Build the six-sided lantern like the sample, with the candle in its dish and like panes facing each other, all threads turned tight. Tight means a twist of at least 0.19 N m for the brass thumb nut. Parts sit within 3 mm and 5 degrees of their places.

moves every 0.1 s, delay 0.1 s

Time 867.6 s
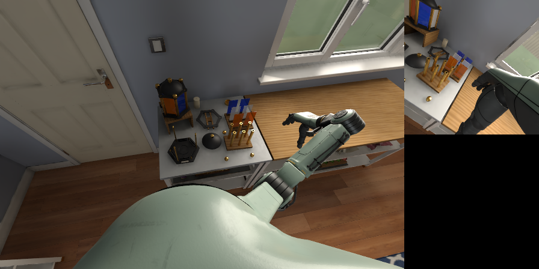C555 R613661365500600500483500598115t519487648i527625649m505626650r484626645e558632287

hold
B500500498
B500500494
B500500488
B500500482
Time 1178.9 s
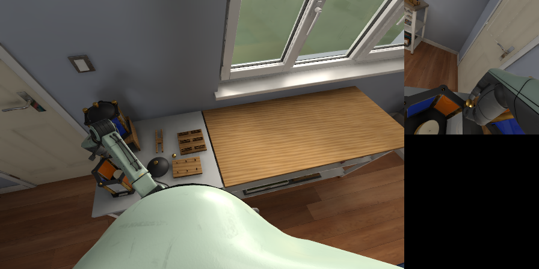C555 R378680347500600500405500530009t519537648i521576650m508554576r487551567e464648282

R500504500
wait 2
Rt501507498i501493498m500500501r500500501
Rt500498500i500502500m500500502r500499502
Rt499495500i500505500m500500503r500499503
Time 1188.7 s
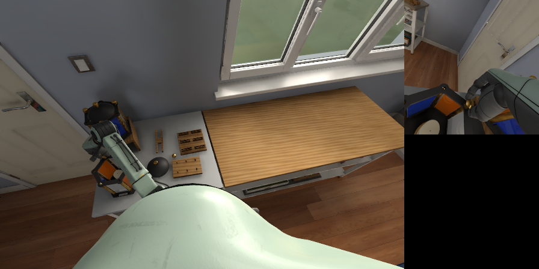C555 R378681347500600500405500530004t508540649i530573650m508553585r487550575e464648282

Rt511507498i495493498
Ri497492498
Rt503499500i497501500
Rt502496500i499504500
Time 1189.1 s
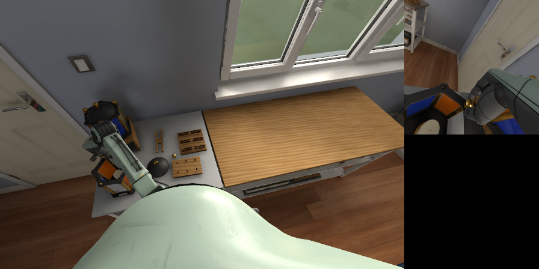C555 R378681347500600500405500530008t517537649i522575650m508553585r487550575e464648282

Rt501495500i500505500
Rt496497500i505503500
Rt489501500i511499500
Rt484507500i514494500
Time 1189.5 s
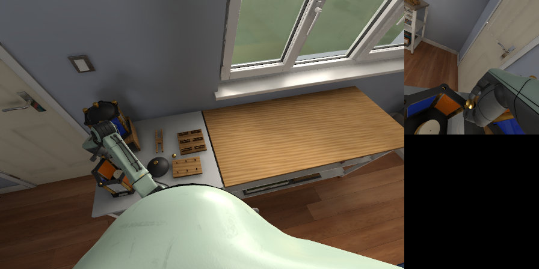C555 R378681347500600500405500530015t518532649i522580651m508553585r487550575e464649282

Rt486509500i512492500
Rt494509499i506492499
Rt503510499i499491498
Rt508510499i495490498
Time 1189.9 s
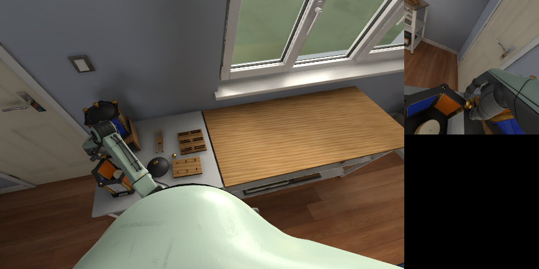C555 R378681347500600500405500530004t501540649i538572651m508553585r487550575e464649282

Rt509506500i495493499
Rt508504500i496495499
Ri495496498
R500501500t509504499i495496498
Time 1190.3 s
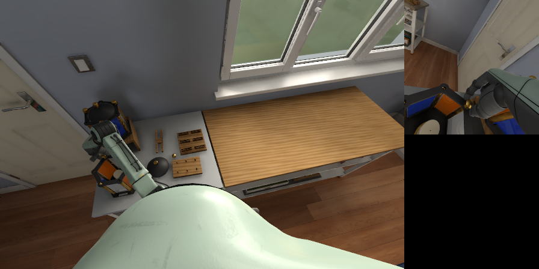C555 R378681347500600500405500530000t505544649i535569651m508553585r487550575e464648282

Rt510504499i494496498
Rt512504498i494496498
Rt512505498i493495498
Rt512507498i494494498
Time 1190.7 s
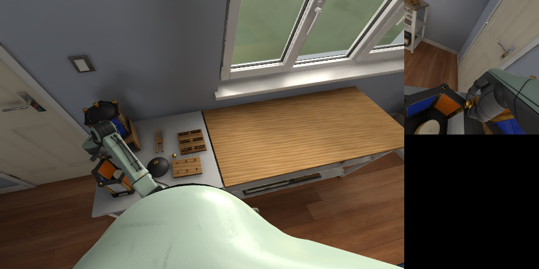C555 R378681347500600500405500530005t509539649i529573651m508553585r487550575e464648282

Rt510508498i495493498
Rt504500500i496501500
Rt502497499i498503499
Rt501495499i500505499
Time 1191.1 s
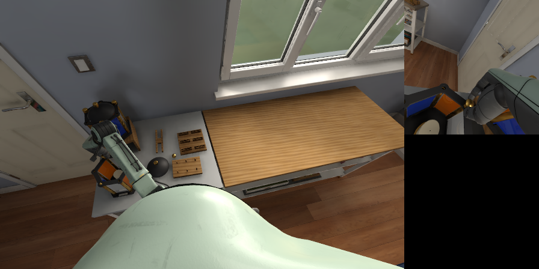C555 R378681347500600500405500530009t518536649i521576651m508553585r487550575e464649282

Rt498497499i503504499
Rt491500500i508501500
Rt485505500i513496500
Rt485508500i514492500
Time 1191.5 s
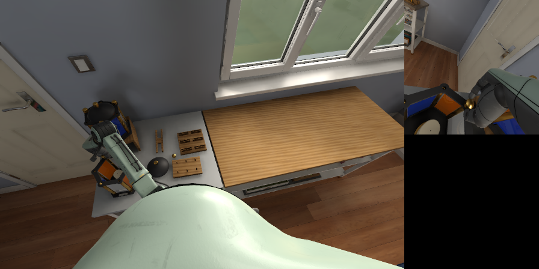C555 R378681347500600500405500530015t516533648i524580650m508553585r487550575e464649282

Rt491509500i509491500
Rt500509500i502491500
Rt506510500i496491499
Rt508509499i494491498
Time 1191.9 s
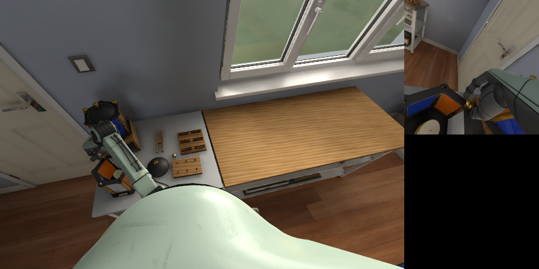C555 R378681347500600500405500530001t502542649i538571650m508553585r487550575e464649282

Rt508505500i496495498
Rt508504500i496495498
Rt509503500i495496498
Rt510503499i494496498
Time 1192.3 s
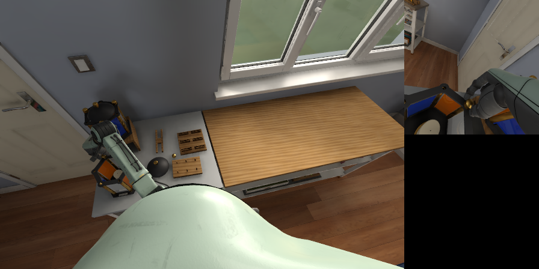C555 R378681347500600500405500530000t505544649i534569650m508553585r487550575e464649282

Rt511504498i493496497
Rt512505498i494495498
Rt512506498i494494498
Rt511508498i495493498
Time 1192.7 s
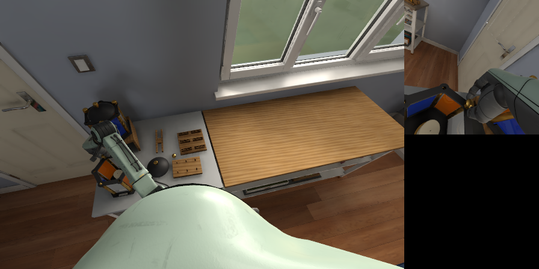C555 R378681347500600500405500530006t511538649i527574650m508553585r487550575e464649282

hold
Rt503498499i498502499
Rt501496499i499505499
Rt499496500i500505500
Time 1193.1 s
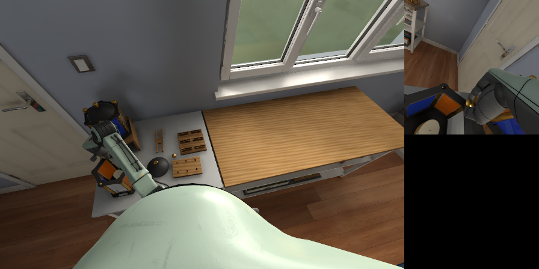C555 R378681347500600500405500530010t519536649i521577650m508553585r487550575e464649282

Rt494498500i506502500
Rt488502500i512498500
Rt485507500i515493500
Rt488509500i511492500
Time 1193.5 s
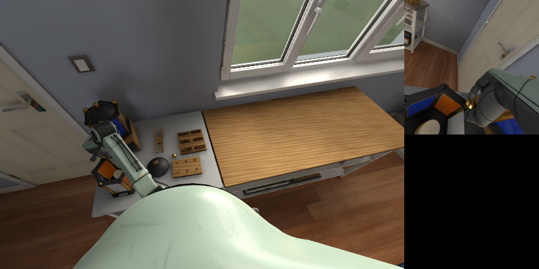C555 R378681347500600500405500530014t513533649i527579650m508553585r487550575e464649282

Rt495509500i504492500
Rt503510500i497491499
Rt507510499i494490498
Rt508506500i495493499
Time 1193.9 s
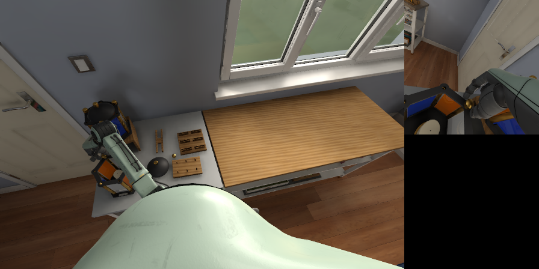C555 R378681347500600500405500530000t503543649i537570650m508553585r487550575e464649282

Rt508504499i496495498
Rt509504499i496496498
Rt510504499i495496498
Rt510504499i494496498
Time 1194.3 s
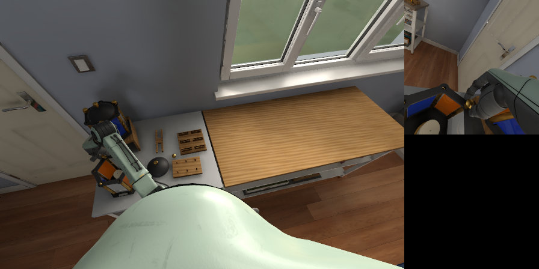C555 R378681347500600500405500530000t506543649i533570651m508553585r487550575e464649282

Rt511505498i493495497
Rt512506498i494495497
Rt511507498i494493498
Rt510508498
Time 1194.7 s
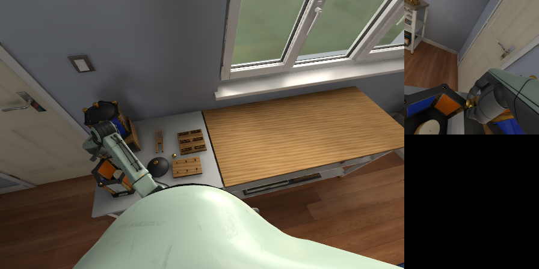C555 R378681347500600500405500530007t512538649i526575650m508553585r487550575e464649282

Rt505499500i497501500
Rt502496499i499504499
Rt501495499i500505499
Rt497497500i504503500
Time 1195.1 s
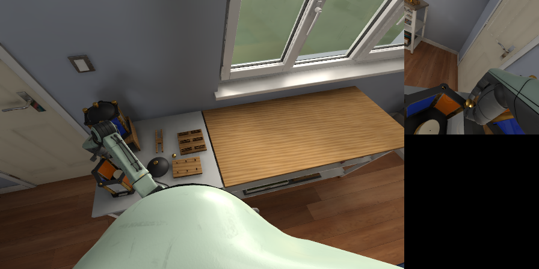C555 R378681347500600500405500530011t519535649i521577651m508553585r487550575e464649282

Rt490501500i510500500
Rt485506500i514495500
Rt485509500i513492500
Rt492509500i507491500
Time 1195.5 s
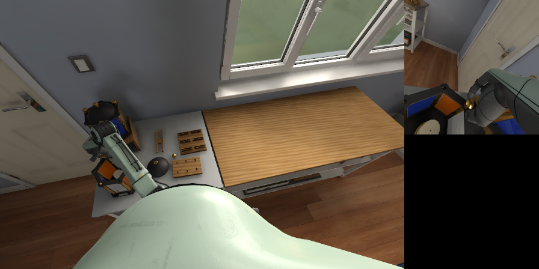C555 R378681347500600500405500530013t510534649i531579650m508553585r487550575e464649282

Rt501509499i500491499
Rt507510499i495490498
Rt508509499i495491498
Rt508504500i496495499
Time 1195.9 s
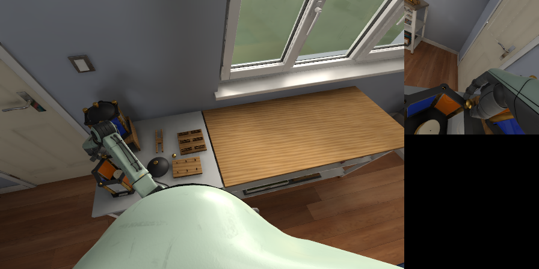C555 R378681347500600500405500530000t504544648i536568650m508553585r487550575e464649282

Rt508504500i496496498
Rt509503499i495496498
Rt510504499i494496498
Rt511504499i493496498
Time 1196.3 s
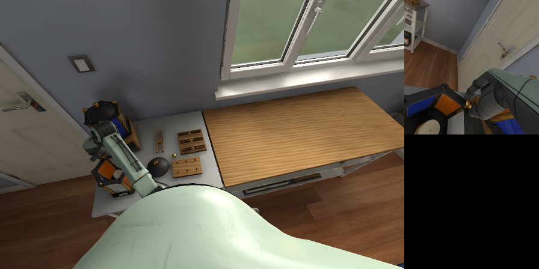C555 R378681347500600500405500530000t506542649i533570650m508553585r487550575e464649282

Rt512505498i493495497
Rt512506498i494494498
Ri495493497
Rt508509498i497492498
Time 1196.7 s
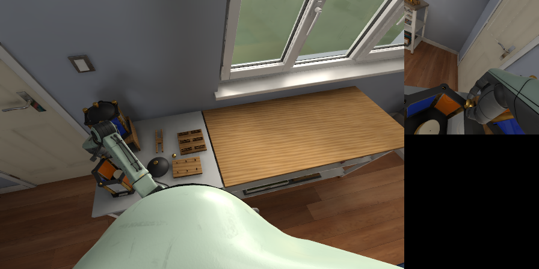C555 R378681347500600500405500530008t515537649i524575651m508553585r487550575e464648282

Rt503498500i498503500
Rt501495500i499505500
Rt499496500i502504500
Rt493499500i507501500
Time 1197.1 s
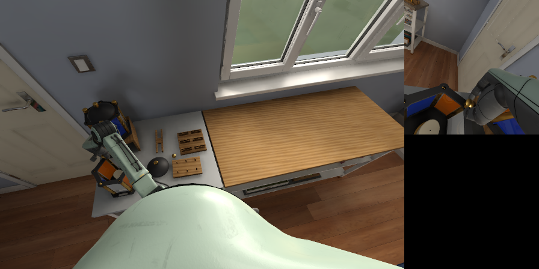C555 R378681347500600500405500530013t519534649i521579650m508553585r487550575e464649282

Rt487504500i513497500
Rt484508500i514493500
Rt489509499i510492499
Rt497509499i503492499
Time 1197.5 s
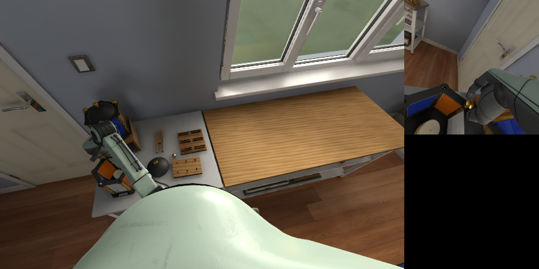C555 R378681347500600500405500530008t504537649i535575651m508553585r487550575e464649282

Rt505509499i497491498
Rt508509499i494490498
Rt508505500i495494499
Rt508504500i496495499
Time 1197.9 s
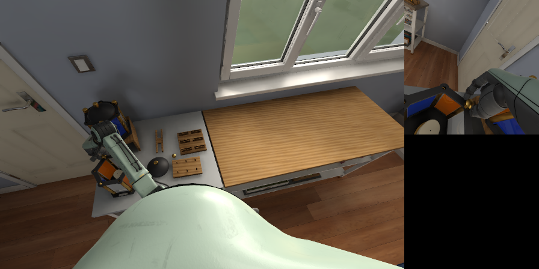C555 R378681347500600500405500530000t504544648i535568650m508553585r487550575e464649282

Rt509504499i496496498
Rt510504499i495496498
Rt511504498i494496497
Rt511505498i493495497
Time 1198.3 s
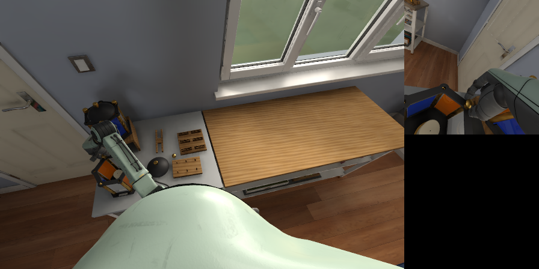C555 R378681347500600500405500530002t507541649i532571650m508553585r487550575e464649282

Rt511506498i493494498
Rt511507498i495493498
Ri496493498
Rt504499500i497501500
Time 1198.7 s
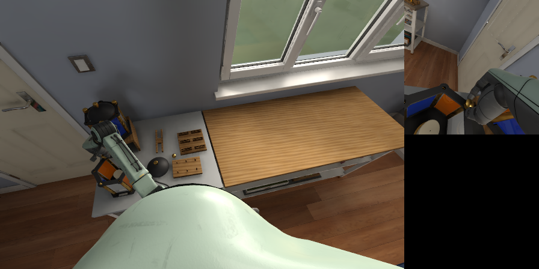C555 R378681347500600500405500530008t515537649i523575651m508553585r487550575e464649282

Rt502496500i499504500
Rt501496500i501505500
Rt496498500i505503500
Rt489501500i511499500
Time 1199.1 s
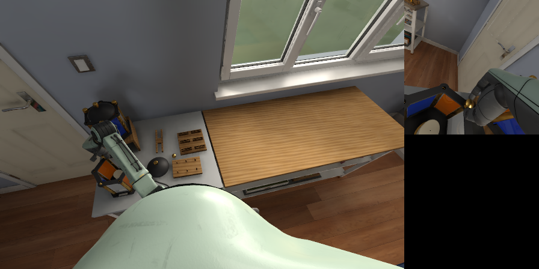C555 R378681347500600500405500530013t519534649i521579650m508553585r487550575e464649282

Rt484506500i514494500
Rt486509500i513492500
Rt494509499i506492499
Rt503510499i499491499
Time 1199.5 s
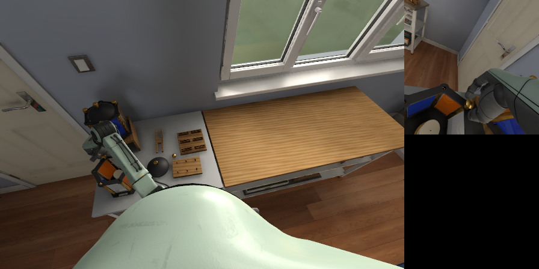C555 R378681347500600500405500530008t503537649i536575651m508553585r487550575e464649282

Rt508510499i495490498
Rt509505500i495493499
Ri496495498
Rt508504499i495496498
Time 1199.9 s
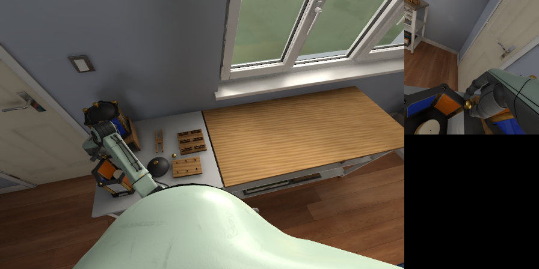C555 R378681347500600500405500530000t505544649i535568650m508553585r487550575e464649282

Rt509504499i495496498
Rt510504499i494496498
Rt511505498i493496497
Rt511505498i493495497
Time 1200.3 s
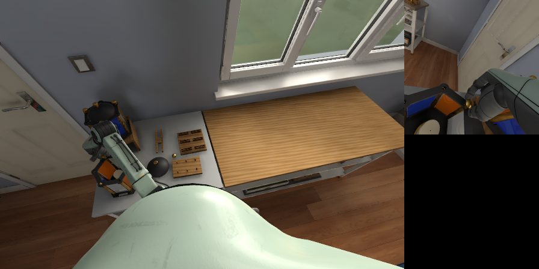C555 R378681347500600500405500530003t508541649i531572651m508553585r487550575e464648282

Rt511507498i494494498
Rt510508498i496493498
Rt505499500i496501500
Rt503497500i498503500
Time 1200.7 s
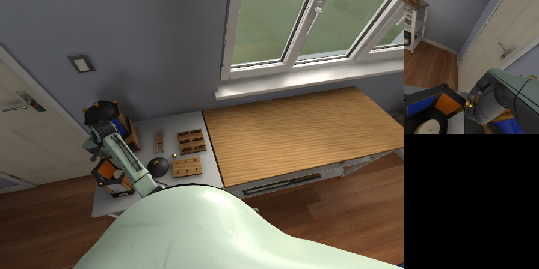C555 R378681347500600500405500530008t516537649i523576651m508553585r487550575e464649282

Rt501495500i499505500
Rt498497500i503503500
Rt491500500i508501500
Rt486505500i514496500
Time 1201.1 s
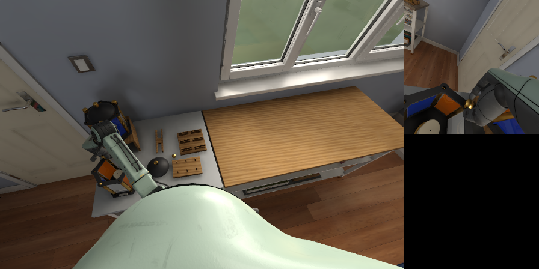C555 R378681347500600500405500530015t518532649i522580651m508553585r487550575e464649282

Rt485509500i514492500
Rt491509499i509491499
Rt499509499i501491499
Rt506510499i496491498
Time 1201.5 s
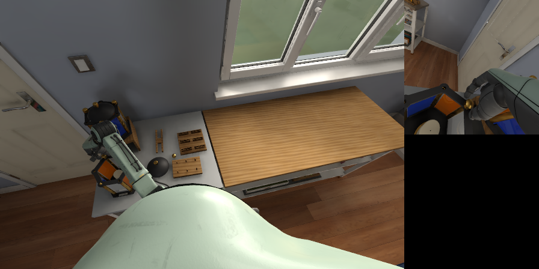C555 R378681347500600500405500530005t502540649i537573650m508553585r487550575e464649282

Rt508509499i494491498
Rt508505500i496495499
Rt508504500i496495499
Rt509503499i495496498
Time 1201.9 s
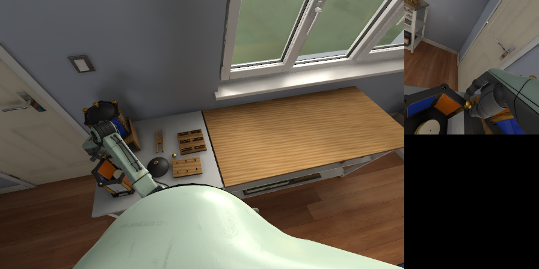C555 R378681347500600500405500530000t504544649i534569651m508553585r487550575e464649282

Rt510503499i494496498
Rt511504498i493496497
Rt512505498i494495497
Rt511507498i494494498
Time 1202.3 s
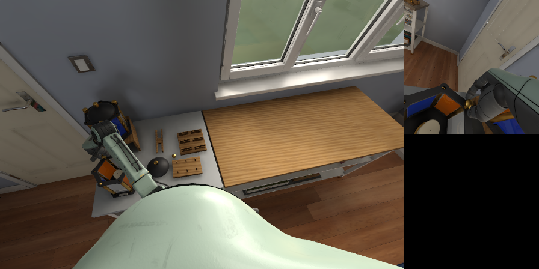C555 R378681347500600500405500530004t509539649i529573651m508553585r487550575e464648282

Rt510508498i495493498
Rt508508498
Rt503498500i497502500
Rt502495500i499505500
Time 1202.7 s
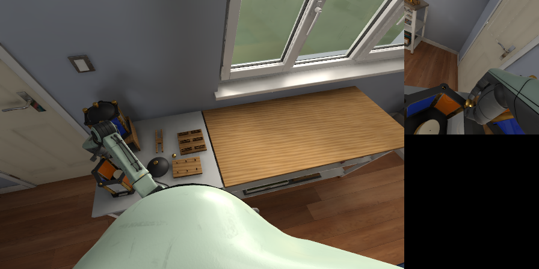C555 R378681347500600500405500530008t518537649i522575651m508553585r487550575e464649282

Rt500496500i501505500
Rt494498500i506502500
Rt487503500i512498500
Rt484507500i515493500
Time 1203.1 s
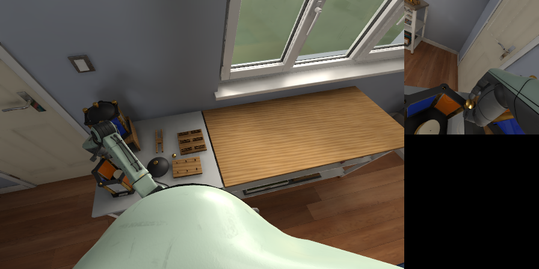C555 R378681347500600500405500530015t515533649i525580651m508553585r487550575e464649282

Rt488509499i511491499
Rt496509499i504492499
Rt504510499i498491498
Rt508510499i495491498
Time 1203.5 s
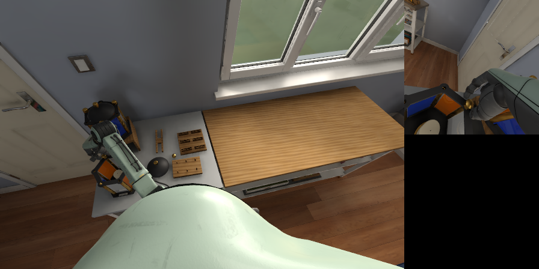C555 R378681347500600500405500530002t502541649i538571650m508553585r487550575e464649282

Rt508505500i495494499
Rt508504500
Rt508504499i495496498
Rt509504499i495496498
